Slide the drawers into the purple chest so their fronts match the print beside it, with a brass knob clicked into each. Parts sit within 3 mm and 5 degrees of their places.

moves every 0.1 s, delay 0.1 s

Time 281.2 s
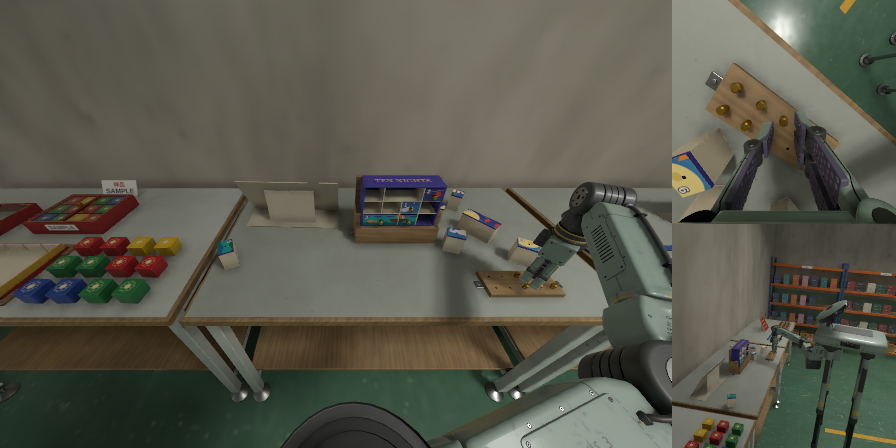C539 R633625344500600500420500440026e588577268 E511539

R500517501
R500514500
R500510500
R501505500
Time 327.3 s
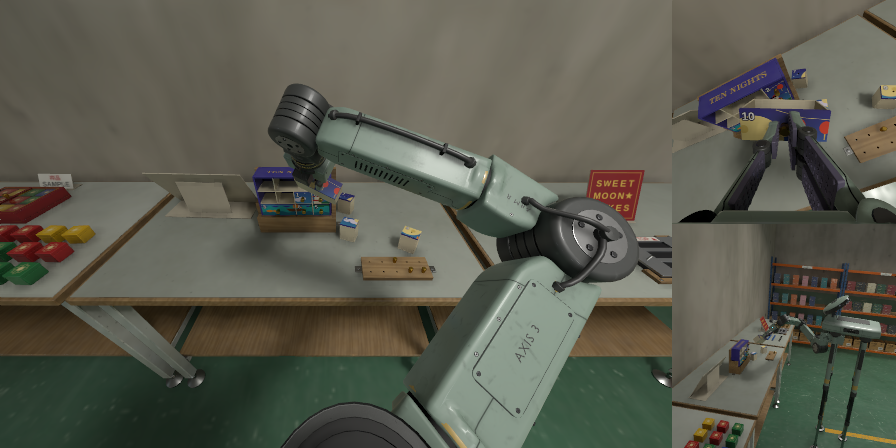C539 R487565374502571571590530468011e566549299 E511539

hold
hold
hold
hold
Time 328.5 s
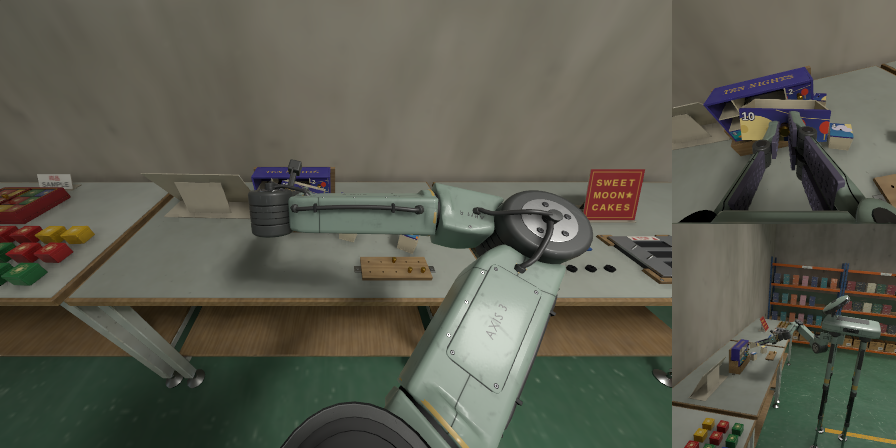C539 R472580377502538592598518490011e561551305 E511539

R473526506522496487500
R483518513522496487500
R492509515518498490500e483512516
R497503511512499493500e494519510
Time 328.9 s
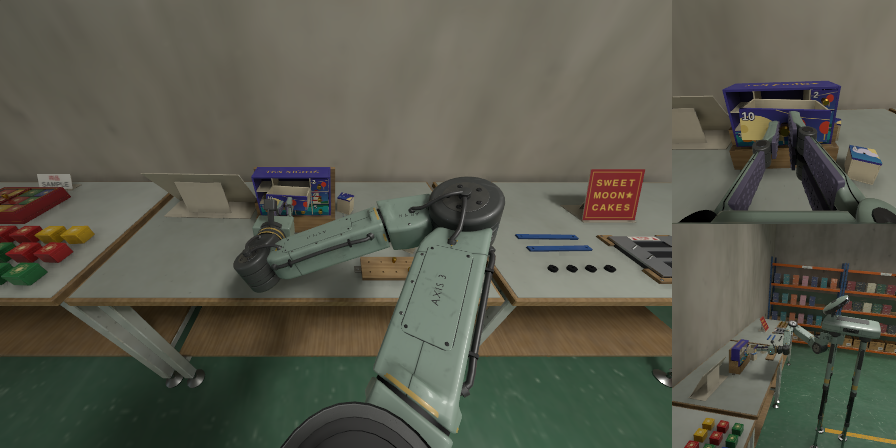C539 R462590381501508600600502498011e546552317 E511539

R499500506e500515505
R500499502502500499500
R500499500
hold
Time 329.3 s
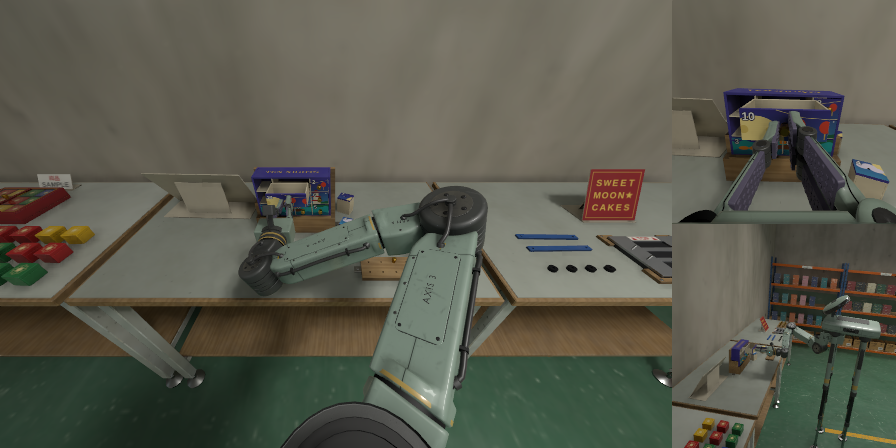C539 R461591383501500600600497499011e545558320 E511539

hold
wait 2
R500500506
R500501511501499501500
R500501514
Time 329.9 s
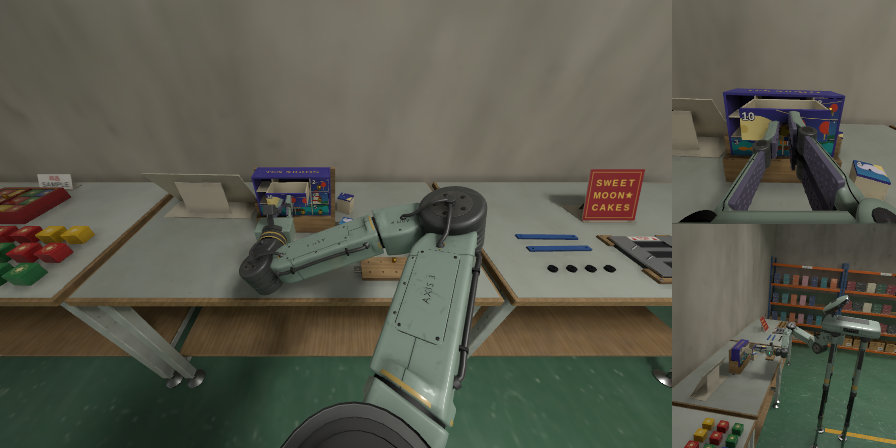C539 R461591384501500600600498499011e545558320 E511539

R500500514
R500499512
R500500509
R500500505
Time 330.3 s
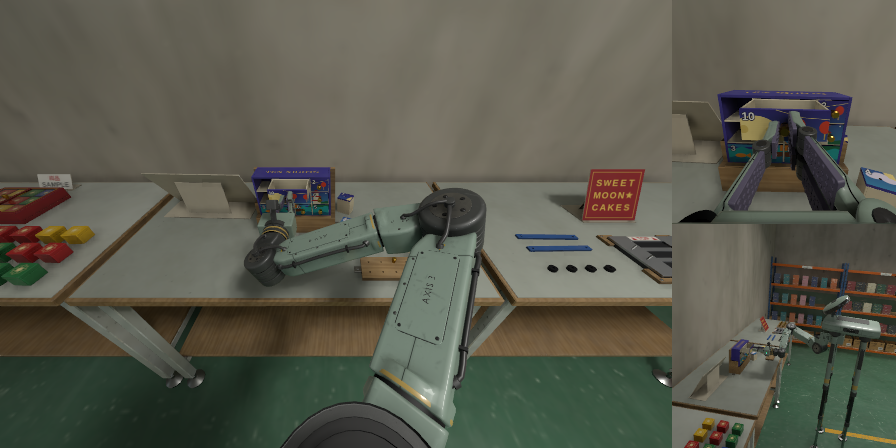C539 R461591390500499600600498499011e545559320 E511539

hold
hold
hold
R500500509
R500500518
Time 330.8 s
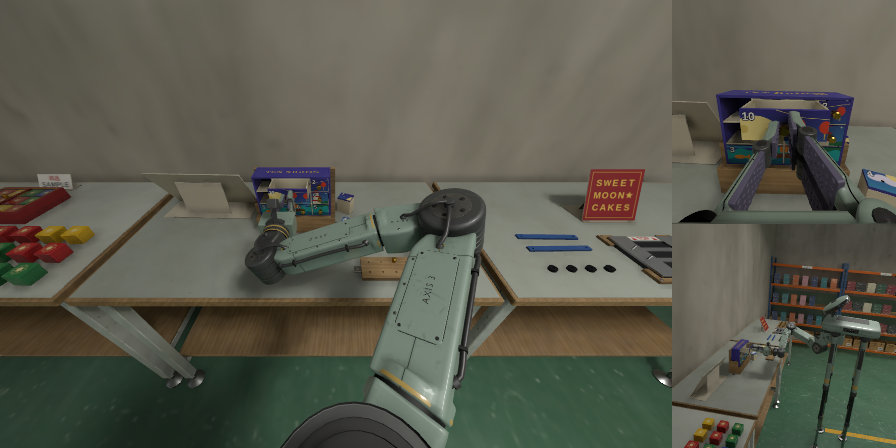C539 R461591391500499600600498500011e545559320 E511539

R500500524
R500500526
R501500526
R500500523
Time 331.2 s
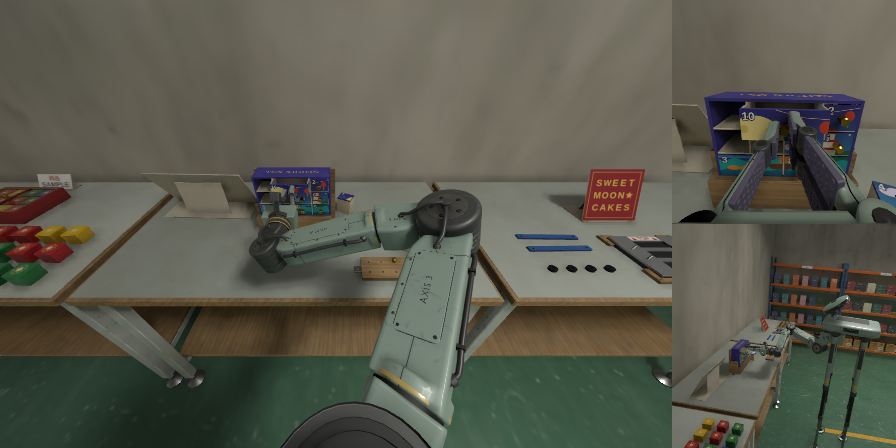C539 R462591400501499600600498499011e544560321 E511539

R500500517e495499502
R500500512
R501500507
hold
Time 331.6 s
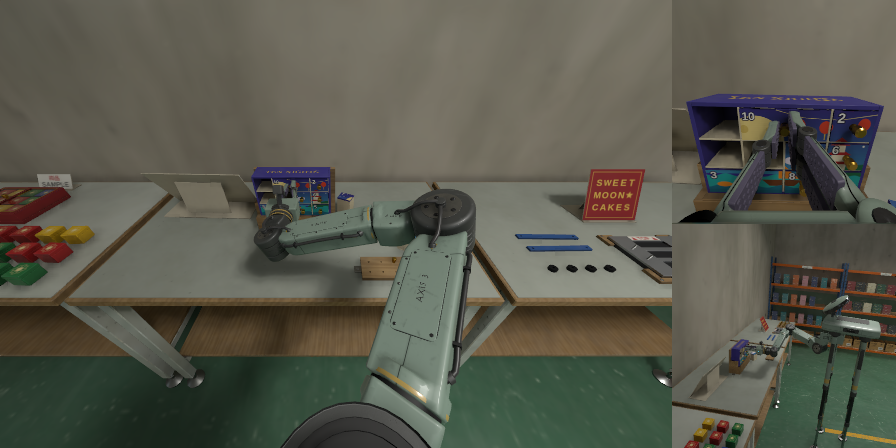C539 R462591407501499600600498499011e543560322 E511539

hold
R500500502500500500515
R500500500
R500500499
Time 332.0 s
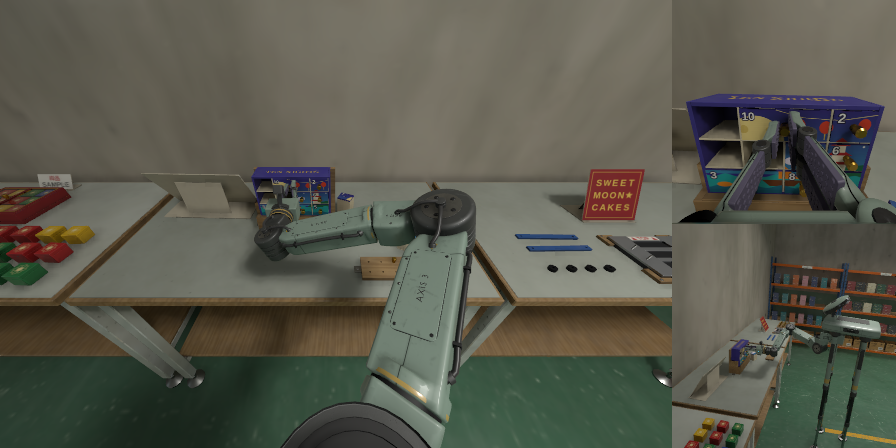C539 R462591407500499600600498500012e543560322 E511539

hold
hold
hold
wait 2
R500500491
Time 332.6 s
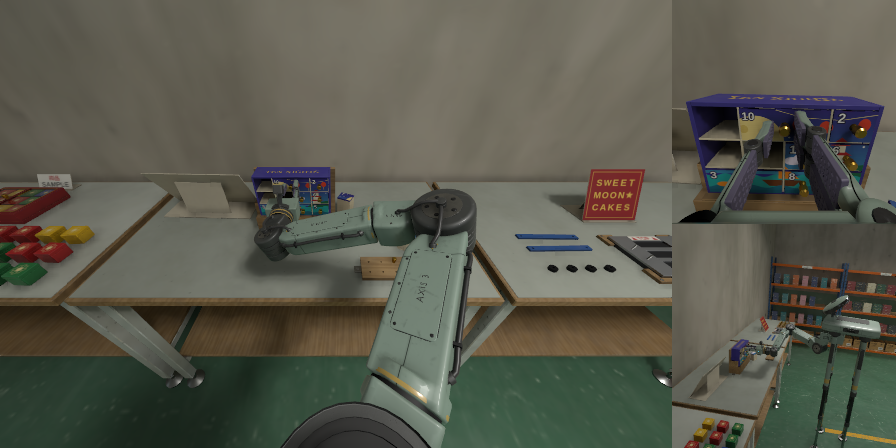C539 R462591407500499600600498500026e543560322 E511539

R502500481
R511502472497501501500
R523505470494502502500
R539510470488504504500
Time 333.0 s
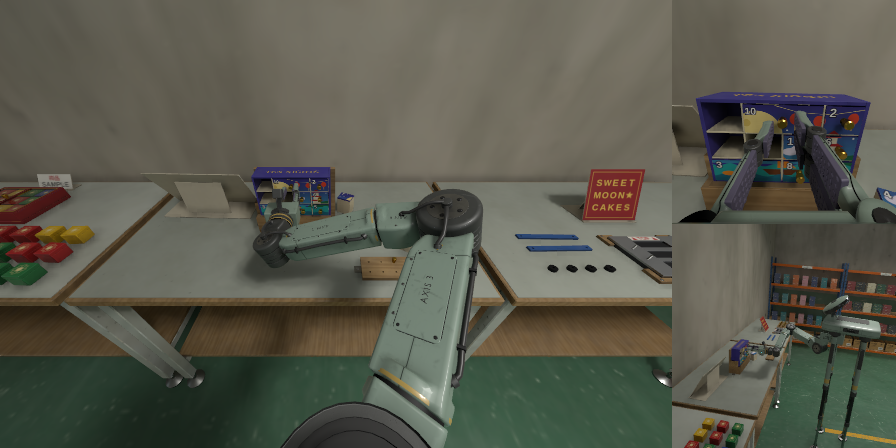C539 R464592398501502600600499499026e548559318 E511539

R553515471482505506500e545489462
R560517473477506508500e548486452
R561519474474508508500
R562521474472508509500
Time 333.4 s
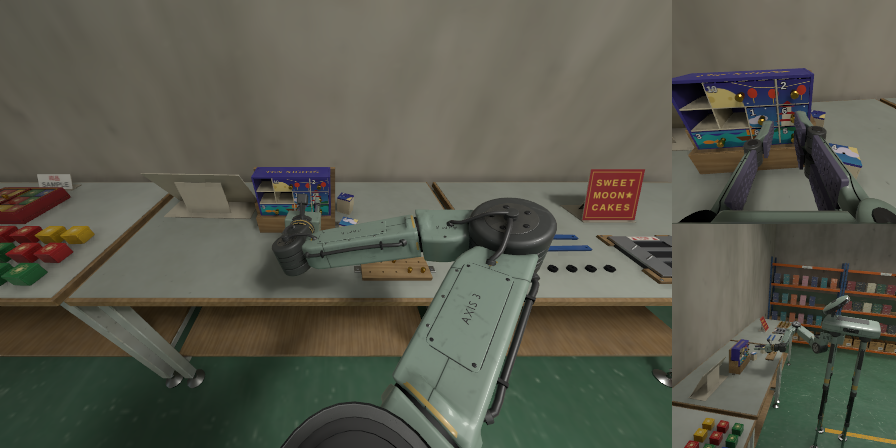C539 R482596388506523597600506493026e562555306 E511539

R560521474472507509500e540506445
R561520475472507509500e537512445
R562520475472506509500
R560519476473505508500
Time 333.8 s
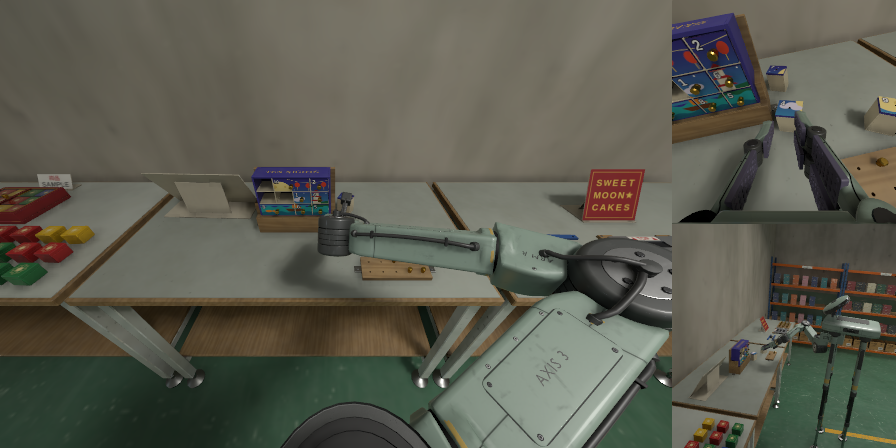C539 R507605377510559580597512479026e578556283 E511539

R561518477473505508500
R560517478473504507500
R563517479472503506500
R562516480472502505500
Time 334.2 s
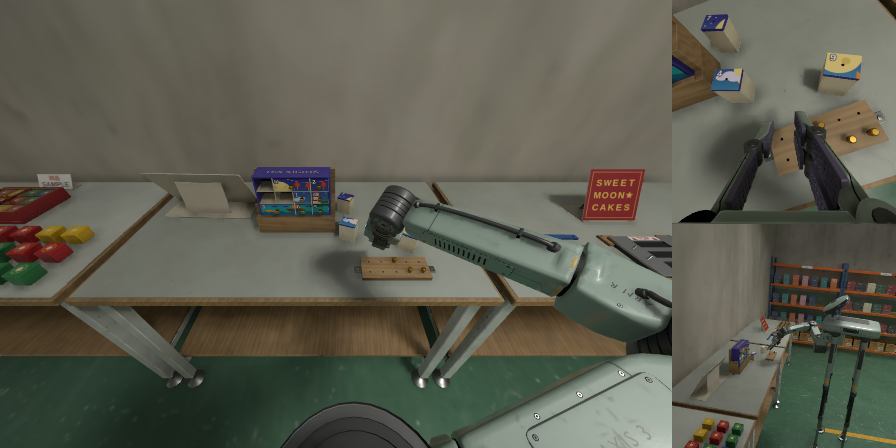C539 R532612367506585552594513467026e585556265 E511539

R561516483472502504500e500503503
R555516487474501503500e497501514
R546516492477501501500e495502522
R530516496483500500500e495504523
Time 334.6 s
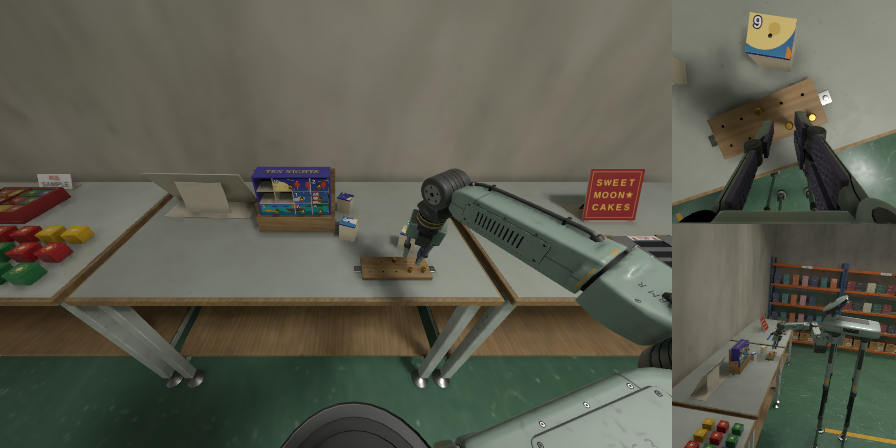C539 R558619360500599513592505462026e585558267 E511539

R513514499490500499500
R504508500
R501503500498500499500
hold
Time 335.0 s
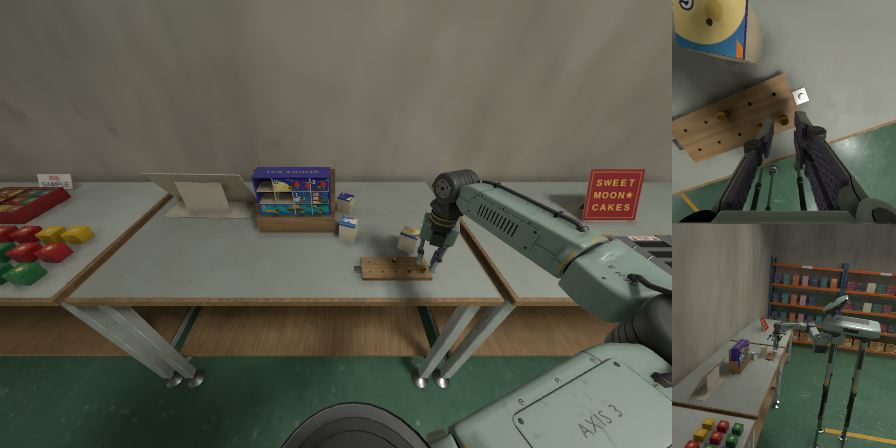C539 R564624359499600500592501461026e584560271 E511539

hold
R500507501
R499514501
R499517501
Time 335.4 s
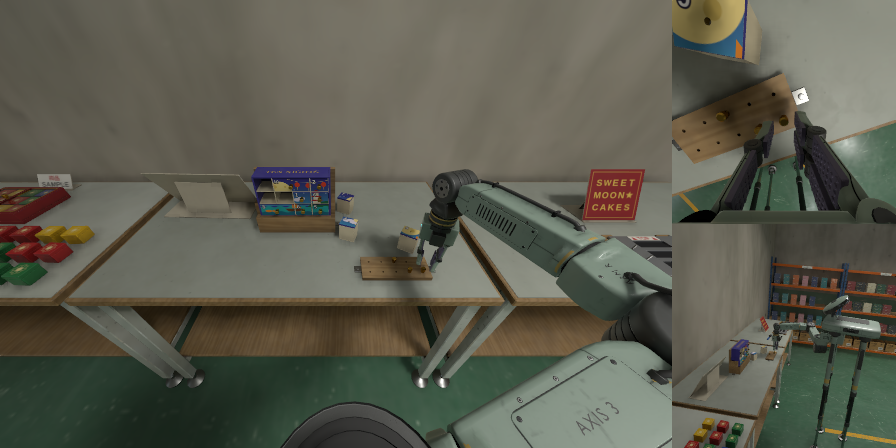C539 R564625359500600499592500461026e584560271 E511539

R500514500
R500509499
R500505500
hold
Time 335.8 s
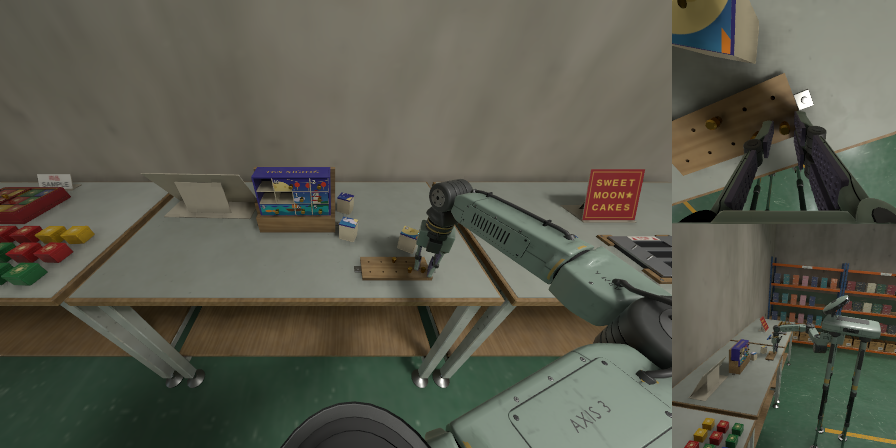C539 R564630359500600499592500461026e585563272 E511539

hold
R500500500500500500474
hold
hold
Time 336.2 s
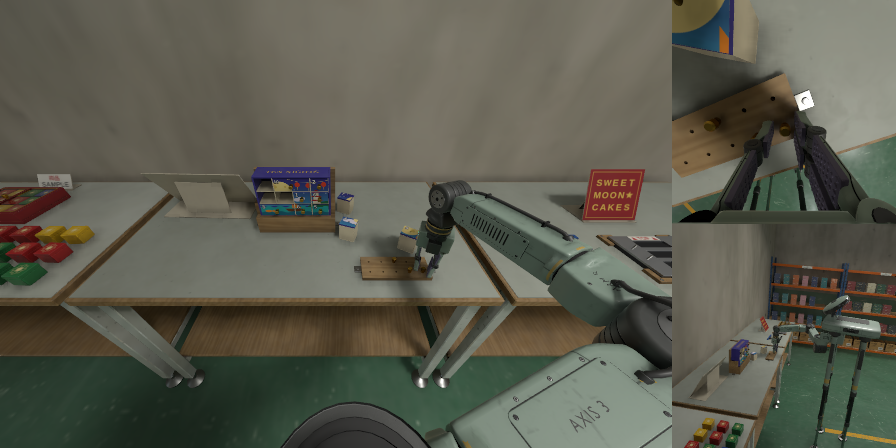C539 R564631359500600499592500461026e585564272 E511539

hold
hold
hold
hold
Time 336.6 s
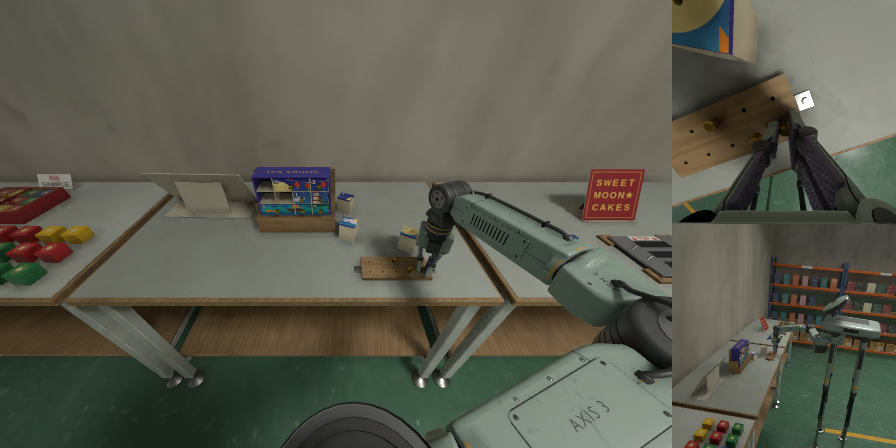C539 R564631359500600499592500461011e585564272 E511539

hold
hold
hold
R500492500e499493498
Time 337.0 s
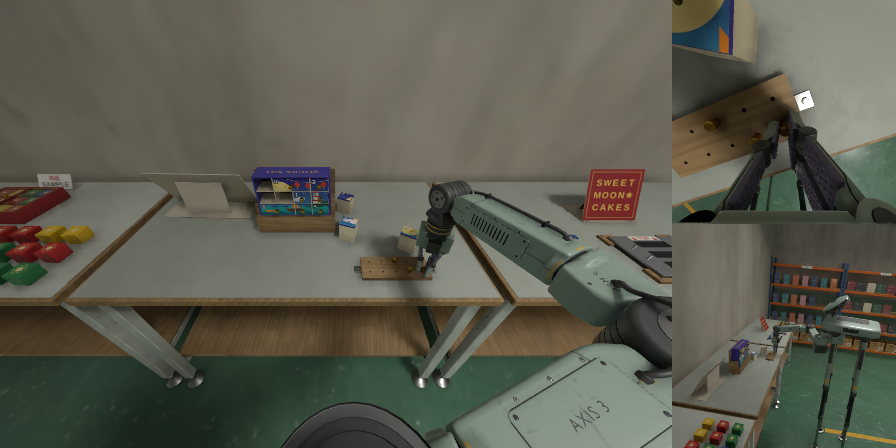C539 R564631359500600499592500461011e585564272 E511539

R500484501e497488501
R499472510500502499500e494485507
R495464521500503500500e489485519
R491459538500504500500e481484535
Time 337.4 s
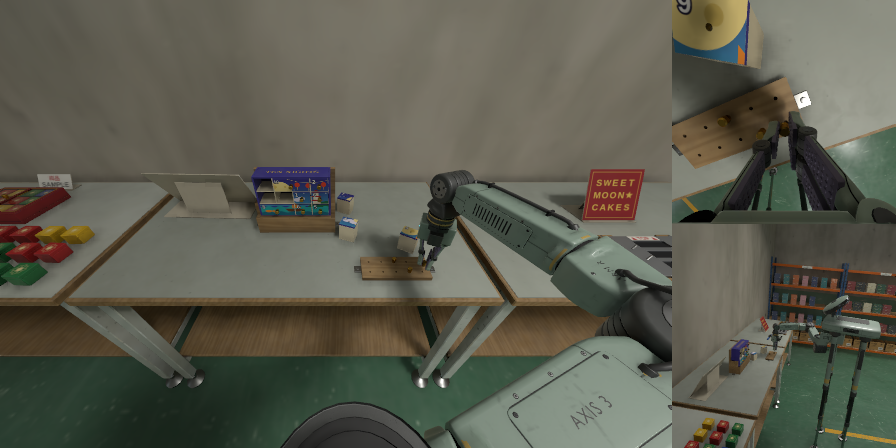C539 R563621363500600500591500459011e582558275 E511539

R487462550500505500500e474488547
R487469556500505499500e468491553
R490481550501505499500e470498547
R495496534501505499500e479502530
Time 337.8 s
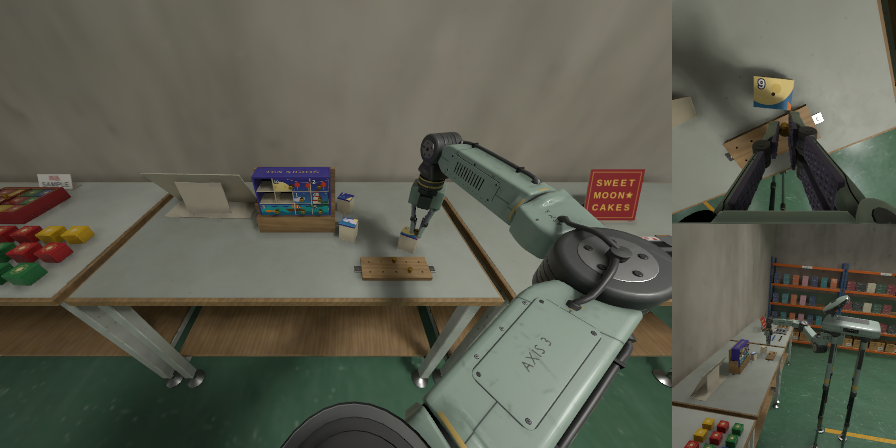C539 R559608384500600499588500453011e571555295 E511539

R499508517501504499500
R501510506
R501505502501501500500
R500501500
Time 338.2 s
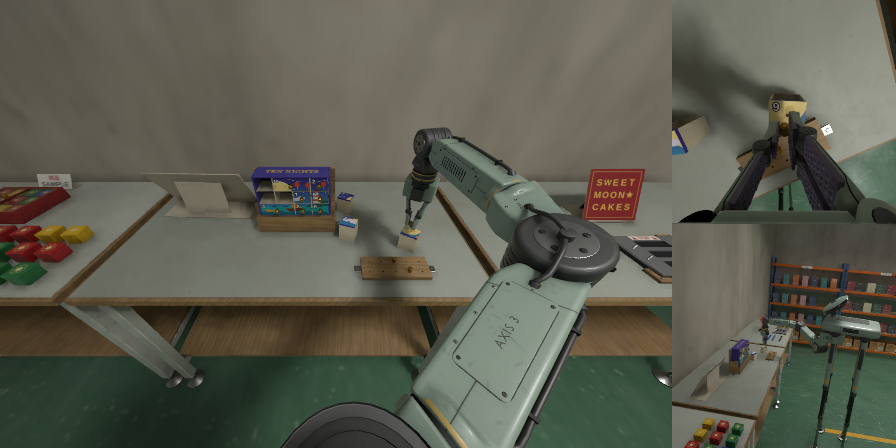C539 R558610388501600500587499450011e568556299 E511539

hold
hold
R503503501
R506507502
R505509502
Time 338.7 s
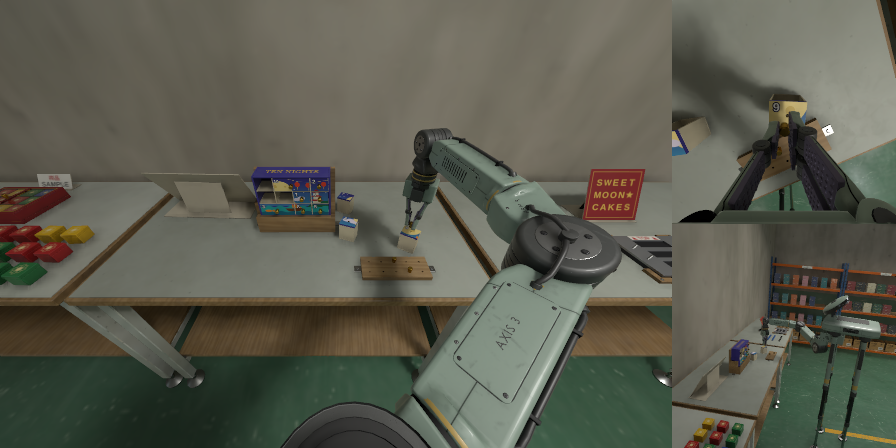C539 R559610389500600500586500450011e569556299 E511539

R502509501
R500509500
R500509500
R500507500
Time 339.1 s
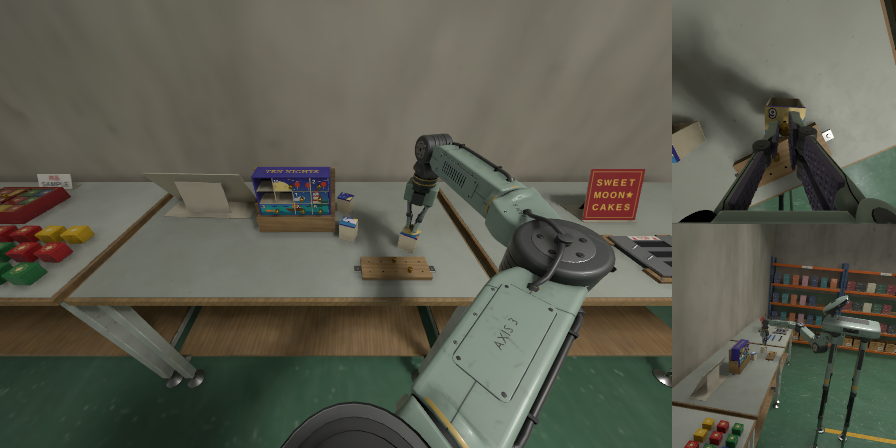C539 R560614389500600500586500450011e569559299 E511539

hold
R500500500
hold
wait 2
R500503500
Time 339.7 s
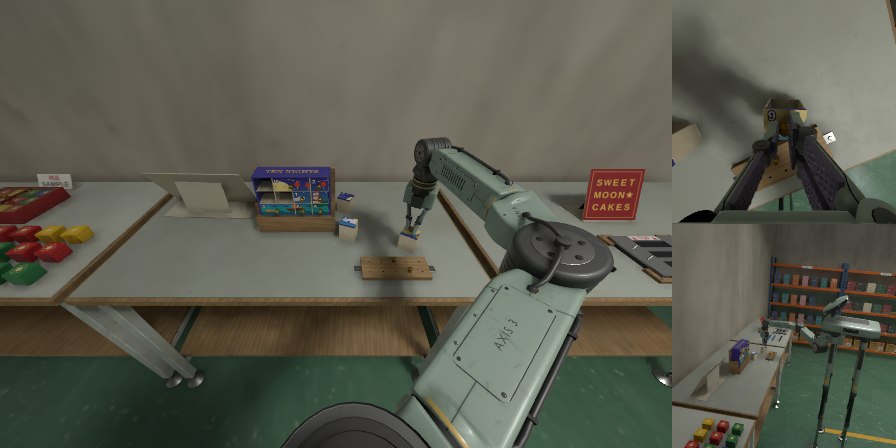C539 R560616389500600500586500450011e569560299 E511539

R500507500
R500509500
R500512500e501502500
R500513500
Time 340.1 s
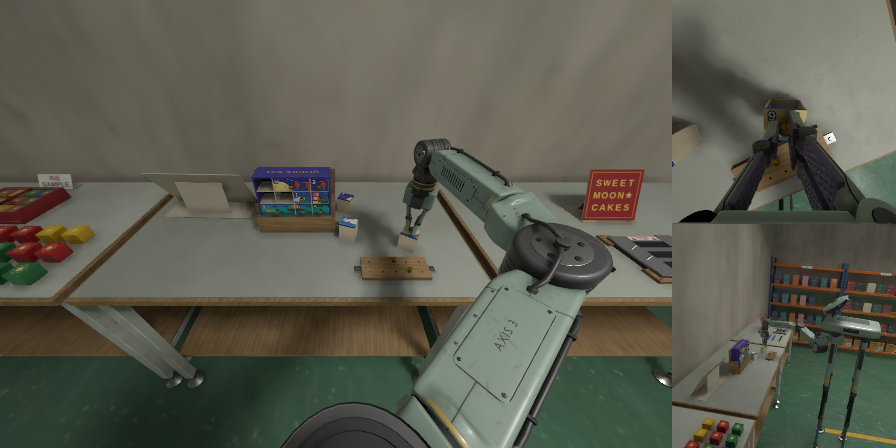C539 R560616389501600501586500450011e570560300 E511539

hold
hold
R500499500
R498487499
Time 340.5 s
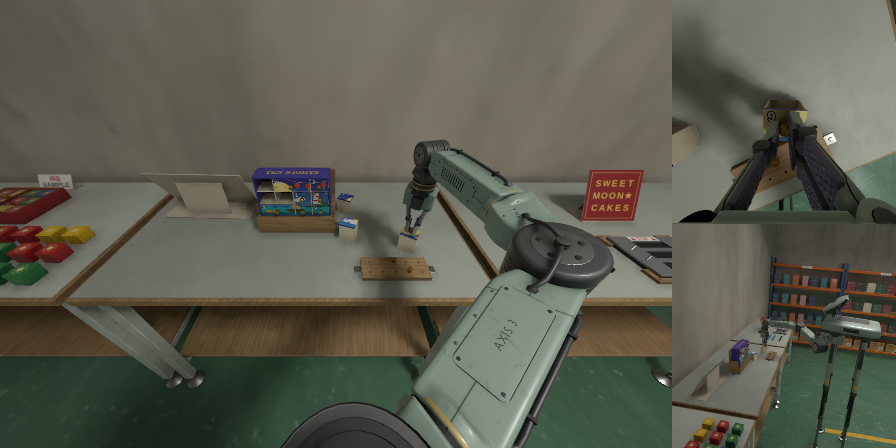C539 R560617390501600501586500450011e570560300 E511539

R489473496502500500500
R477466491506500500500e504479485
R462466488512500499500e510476474
R449471487517499499500e515488472
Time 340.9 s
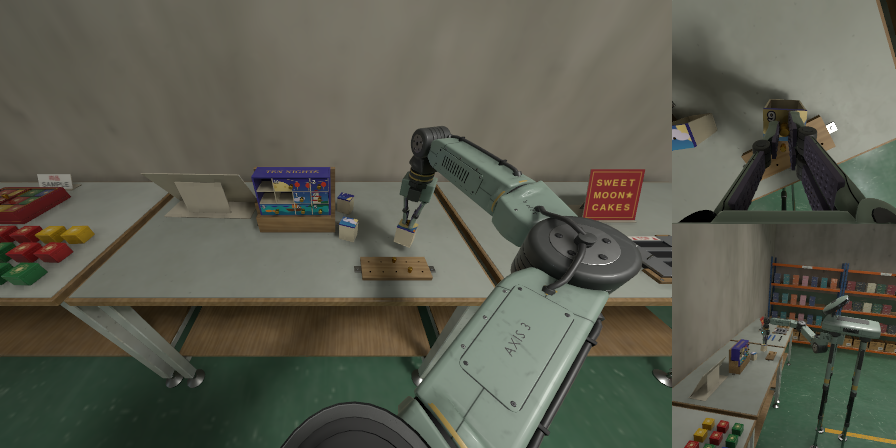C539 R554606387501600506586502450011e570555296 E511539

R440474487522498497500e515494472
R436477488525497496500e513501478
R435480491527497494500e507502489
R435484493527496493500e500496498
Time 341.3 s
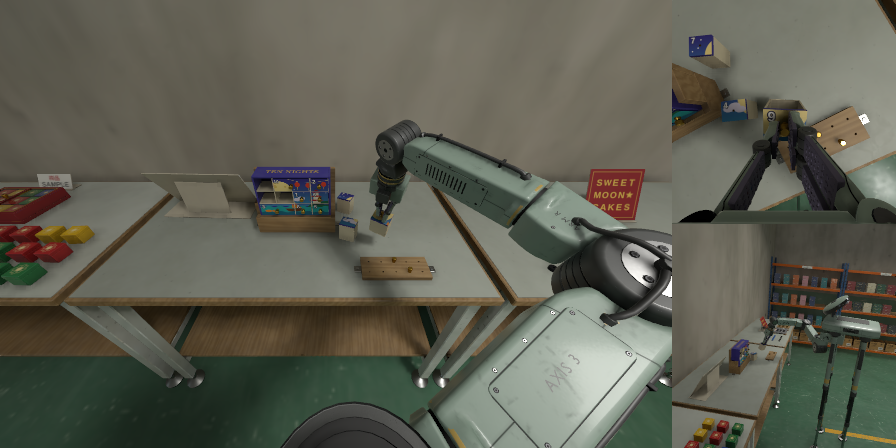C539 R529596382506592538588513455011e576551285 E511539

R434488494526495492500e494501512
R432490494526494491500e487502524
R432494496526493490500e480504534
R434498497525492489500e471506542
